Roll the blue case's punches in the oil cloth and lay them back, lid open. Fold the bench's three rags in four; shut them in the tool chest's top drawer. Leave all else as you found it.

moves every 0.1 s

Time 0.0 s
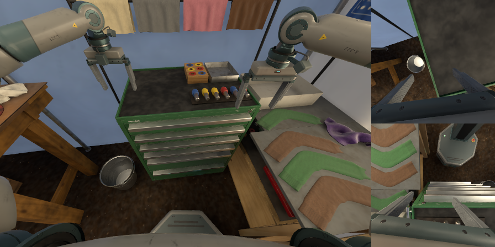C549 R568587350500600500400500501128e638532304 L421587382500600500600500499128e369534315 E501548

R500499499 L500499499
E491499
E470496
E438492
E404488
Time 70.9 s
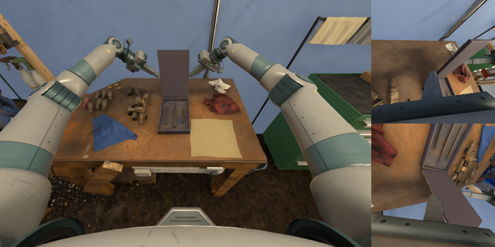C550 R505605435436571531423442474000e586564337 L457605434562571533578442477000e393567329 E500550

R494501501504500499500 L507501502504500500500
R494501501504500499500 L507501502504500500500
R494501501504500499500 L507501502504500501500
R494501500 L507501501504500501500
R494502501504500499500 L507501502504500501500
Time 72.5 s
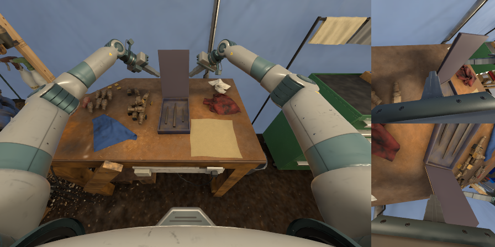C550 R505606438439570538420447471000e587564337 L456606437559570540581447474000e391568328 E500550

R494502501504500499500 L508501501504500501500
R494502502504500499500 L507501503504500501500
R501500499499500500500 L501500499499500500500
hold
hold
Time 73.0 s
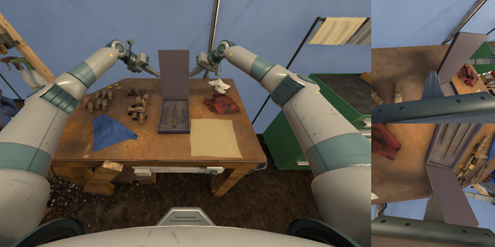C550 R505606438441570539419449470000e588564337 L456606438558570541582449473000e391568329 E500550

hold
hold
R506498497 L495498497
R512497496 L489497497
R517497496 L484496496
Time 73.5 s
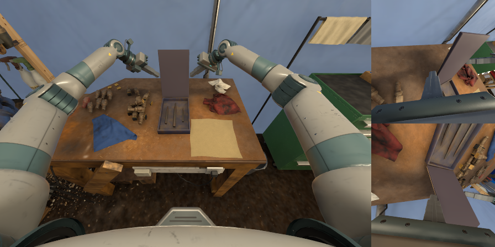C550 R506606438440570539420448471000e589564337 L455606437558571541581448473000e391568328 E500550

R519496496 L484495496e503515497
R515497496 L487497496e507519499
hold
hold
L499499499
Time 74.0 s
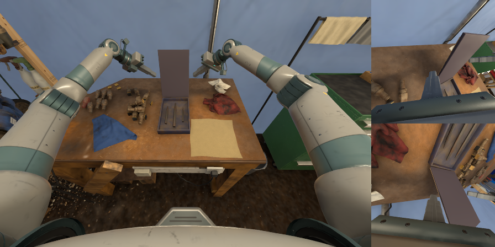C550 R511605437440570539420448471000e592564335 L450605436558570541581448473000e390573327 E500550

hold
hold
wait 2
R501499491498501498540 L495498492498499502535
R502500481496502496540 L489497483496498504500
R502501467493503492540 L481495471493497508500
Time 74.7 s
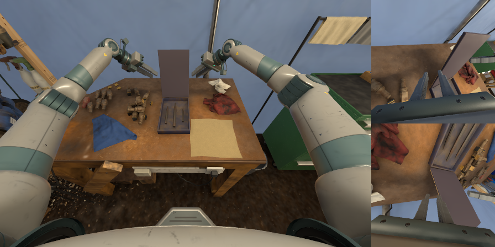C550 R512605435442572538419449472039e594563335 L449605435557572540582449475035e389572326 E500550

R503501455490504488540 L474494460490496511500
R504502447488504486500 L470493454487495514500
R505502445487505485500 L468493451486495514500
R501505445486505485500 L468493451486495515500
R497507446486505485500 L469494451486495514500
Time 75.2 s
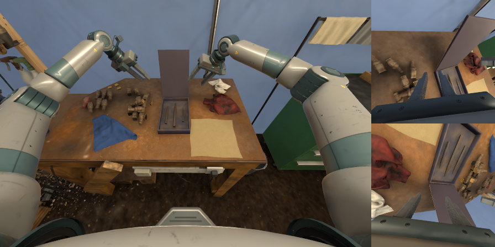C550 R513606419455584531411459483079e599555334 L440603421544584533590459486035e379566321 E500550

R487511449487504485500 L470495453487496514500
R478514451489503486500 L470497454488497514500
R471517454490503487500 L472498455489497513500
R467519456490502487500 L472499455489498513500
R464520459490502487500 L475499456490498512500
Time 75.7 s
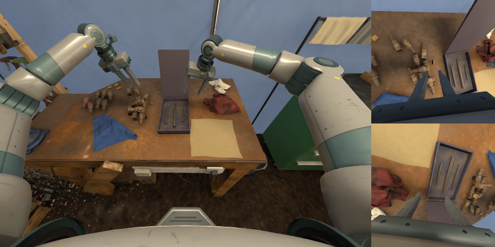C550 R505612399475595518403476494079e591551337 L427602402524595519597476497035e371561316 E500550

R462521462491502487500 L476498456490498512500
R458523469491502488500 L480499456490499512500
R456524475492501489500 L482499456491499511500
R453525481492501490500 L486499456491499511500
R454525484493500490500 L487498457492499510500e491492492
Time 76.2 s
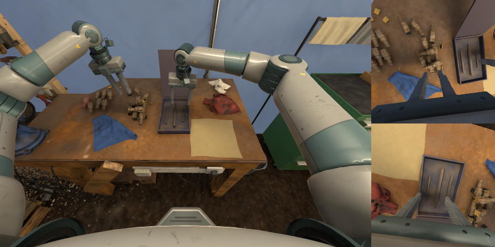C550 R489621388491599507400491498079e569551341 L419602385509599508600491501035e366558312 E500550

R458522487494500492500 L490498462493500509500e492488493
R467517490495500493500 L492499469494500507500e493487494
R480511493 L496499479
R490505496
hold
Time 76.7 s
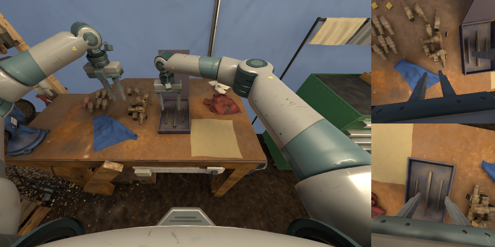C550 R477628384500600500400500498079e551554342 L417603375501600501600499501035e364554310 E500550

hold
hold
hold
R501504499
R501511499
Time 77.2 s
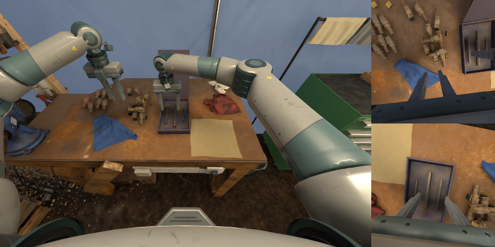C550 R476628384500600500400500498079e550554341 L416602374501600500600499501035e363554309 E500550

R501520499
R501527499
R501530499
R501530498
R501525499
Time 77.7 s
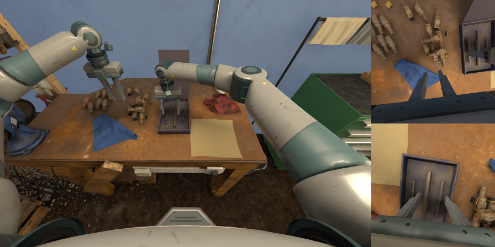C550 R476637384500600500400500498079e549560341 L416602374501600500600499501035e363554309 E500550

R501518499
R502513499
R501508499
hold
hold
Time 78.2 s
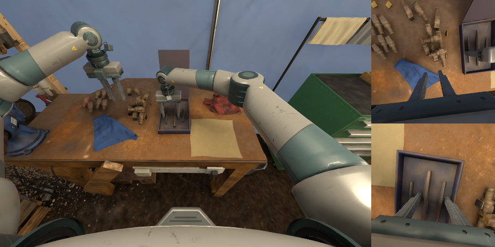C550 R476644385500600500400500498079e549563341 L416602374501600500600499501035e363554309 E500550

hold
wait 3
R502499498
hold
hold
hold
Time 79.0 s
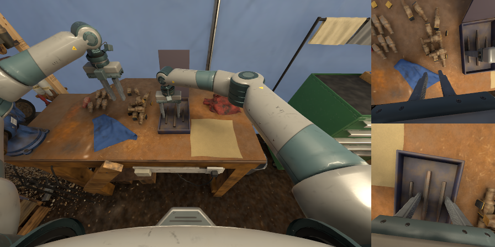C550 R476644384500600500400500498079e549563341 L416602374501600500600499501035e363554309 E500550

R501499499500501500497
hold
R501499499500501500497
hold
R501499498500500500497
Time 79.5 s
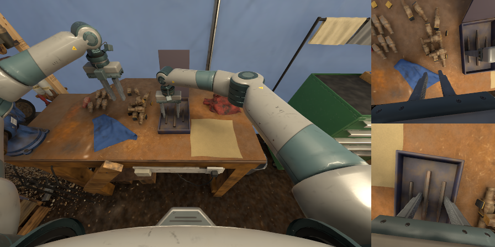C550 R476644384500600500400500499070e549563341 L416602374501600500600499501035e363554309 E500550

hold
R501499498500500500497
hold
R501499499501500500497
hold
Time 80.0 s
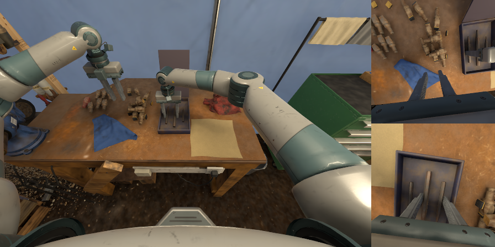C550 R476644384500600500400500499064e549564341 L416602374501600500600499501035e363554309 E500550

R501499499500500500497
hold
R501499499500500501497
hold
R501499499500500500497
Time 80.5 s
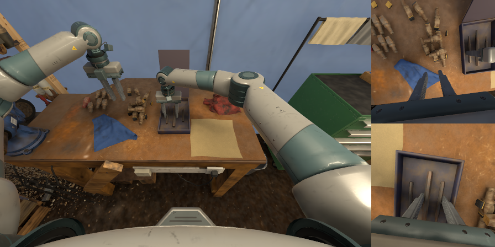C550 R476644384500600500400500499056e549564341 L416602374501600500600499501035e363554309 E500550

R501499499500500500500
R501499499500500500497
hold
R501499498500500500497
hold
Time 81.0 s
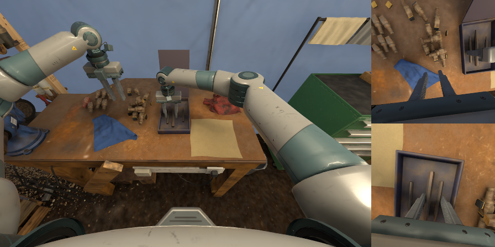C550 R476644384500600500400500499050e549564341 L416602374501600500600499501035e363554309 E500550

R501499498500500500497
hold
R501498499500500500497
hold
R501498499500500500497
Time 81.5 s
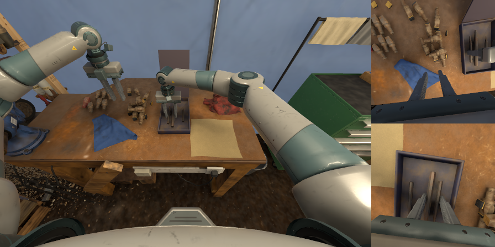C550 R476644384500600500400500499041e549564341 L416602374501600500600499501035e363554309 E500550

hold
R501499499501500500497
hold
R501499499500500500497
hold
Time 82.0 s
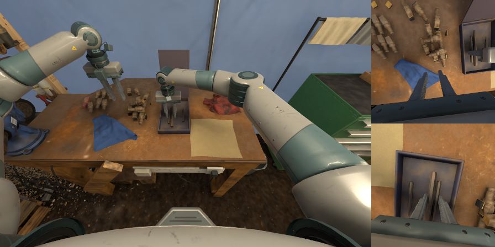C550 R476644384500600500400500499036e549563341 L416602374501600500600499501035e363554309 E500550

R501499499500500501497
hold
R501499498500500500497
R501499498500500500500
hold
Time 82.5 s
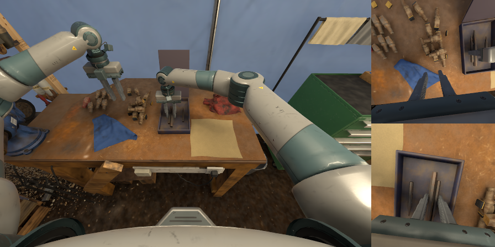C550 R476644384500600500400500499032e549563341 L416602374501600500600499501035e363554309 E500550

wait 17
R501499499500500500468
hold
hold
hold
hold
hold
hold
hold
hold
hold
hold
hold
hold
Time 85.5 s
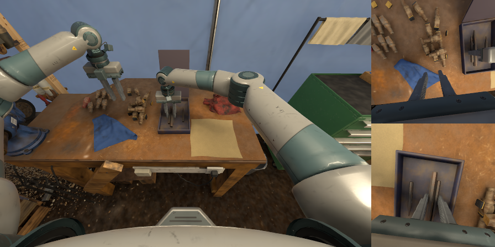C550 R476644384500600501400500499032e549563341 L416602374501600500600499501035e363554310 E500550

hold
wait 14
R502494498 L501499499500500500497
R502489498
R502480498 L501499499500500501500
R501471499
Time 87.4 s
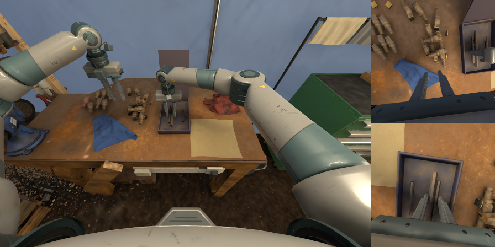C550 R477642384500600500400500499032e550562340 L416603374500600500600500501032e364554309 E500550

R502467498 L502498498
R504467497 L503499498
R509472494500504500500 L506500500
R514476491500509500500 L510502501
R522484486500515500500 L514503503
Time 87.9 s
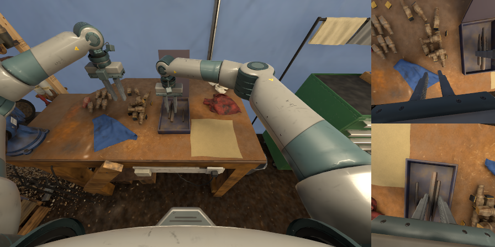C550 R479631383500600500400500504032e553556341 L418603375500600500600500501032e365554310 E500550

R529489482500519500500 L518504504
R533493480500522500500 L520504505
R534494479500524500500 L521505505
R534495478499524500500 L521505505
R534495478499524500500 L521505505
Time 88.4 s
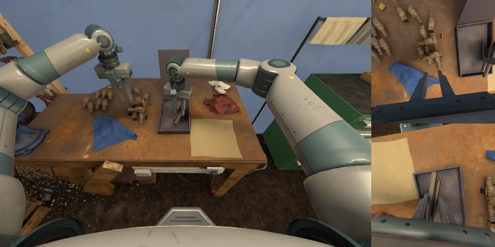C550 R489630376500600501405500530032e567554341 L424605377500600500600500501032e369555314 E500550

R534496478499524500500 L521505505
R534496478500524500500 L523505505
R533498477500524500500e534498494 L527506505
R532499477500524500500e534497493 L531507505
R531501477500524500500 L535508505
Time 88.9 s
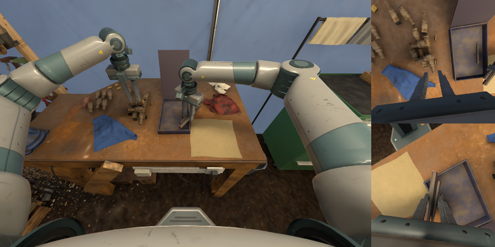C550 R503629368500600500421500561032e582554339 L434608380500600500600500501032e375556319 E500550

R530502477500524500500 L538509505
R530503477500524500500 L540510505
R530504477499524500500 L541510505
R530504477499524500500 L542510505
R529504477499524500500 L542510505
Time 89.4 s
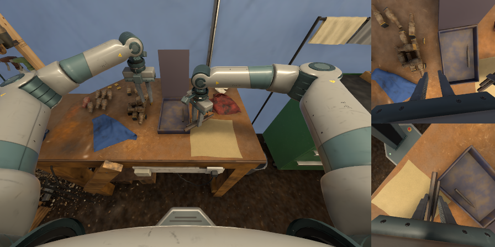C550 R514631359500600500445500583032e594554336 L449612382500600500600500502032e385558326 E500550

R529504477500524500500 L541510505
R529504477500524500500 L541510505
R529504477500524500500 L540510505
R528504477500524500500 L541510505
R528504477500524500500 L541511505
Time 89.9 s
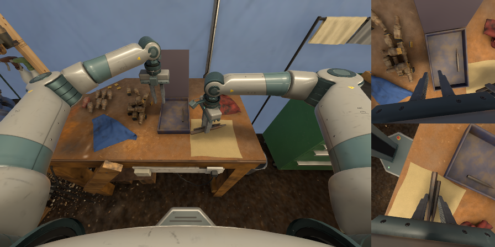C550 R524633352500600500471499596032e606556331 L463616385500600500600500501032e397560332 E500550

R527504478500523500500 L540511505
R523505481500520500500 L538511504
R518506485499516500500 L536511502
R511508490 L533512501
R506510494500506499500 L531512499
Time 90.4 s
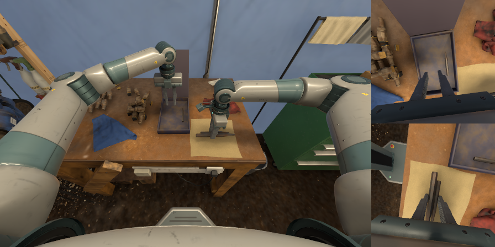C550 R533637346499600500497500600032e614558326 L479621387499600500600501501032e409562336 E500550

R502511497 L529512499
R500511498 L529512498
R499511499500500500500e497505501 L529513498
R499511499 L528513497
R499509499 L524511497
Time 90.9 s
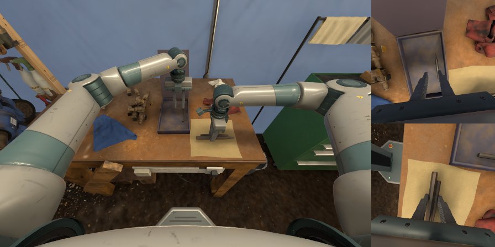C550 R533642345500600500498500600032e614561325 L490627386499600500600501501032e419565338 E500550

R500507499 L519509498
L512505498
R499501498
hold
R499498498
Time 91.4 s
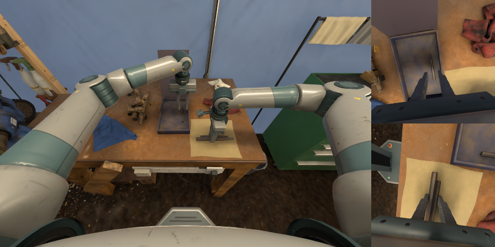C550 R533645345500600500498500600032e614563325 L494629386500600500600500501032e423566339 E500550

hold
hold
hold
hold
L498499499
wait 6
R498498499 L499504498
L499510498
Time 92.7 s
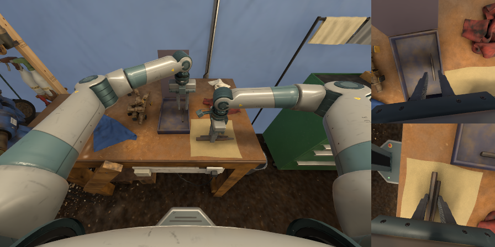C550 R533644345500600500498500600032e614563325 L494629386500600500600500501032e423566339 E500550

R496498499 L499520498
R495498499 L499527498
R495498499 L499531498
R495498499 L499531497
R496499499 L499525498
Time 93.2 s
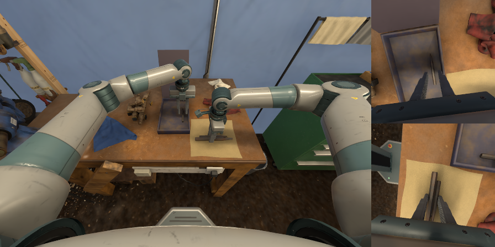C550 R532645345500600500498500600032e613563326 L494637386500600500600500501032e423572338 E500550

L499519498500499500500
R499499499 L499513499
L499508499
hold
hold
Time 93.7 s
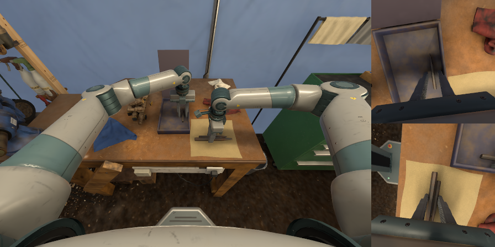C550 R531645345500600500498500600032e613563326 L494644386500600500600500502032e424575337 E500550

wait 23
R499498499
hold
R499499499
hold
R499499498
R499499499
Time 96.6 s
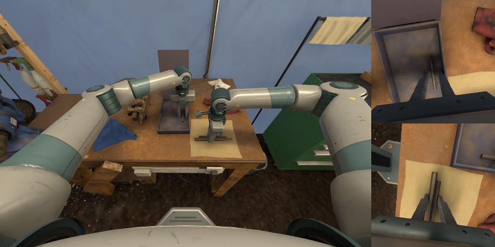C550 R531646345500600500498500600032e613564326 L494645386500600500600500502032e424575337 E500550

R499499499
R500499499
R500499499
R500499499
hold
R499500499
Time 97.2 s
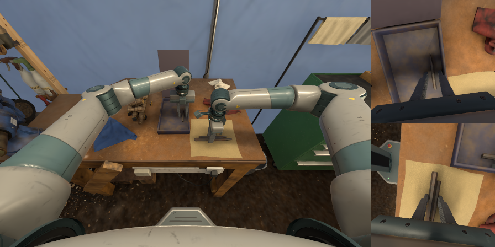C550 R531646345500600500498500600032e612564326 L494645386500600500600500502032e424575337 E500550

hold
L500500499
hold
hold
hold
